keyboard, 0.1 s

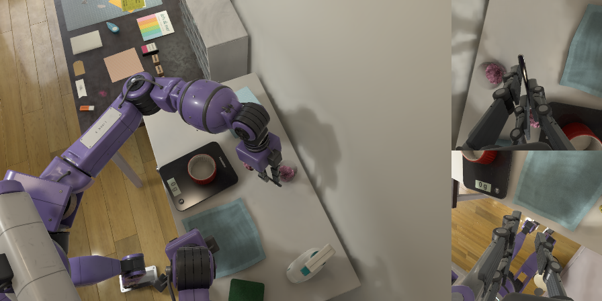R -124 866 132, -17 94 31, 45 35 -82, 30. L 83 913 337, 21 96 -17, -64 1 -76, 6. Camera 1040, -3 91 41, 100 4 0

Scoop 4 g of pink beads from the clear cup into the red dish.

L> a18 s1 e1 x2
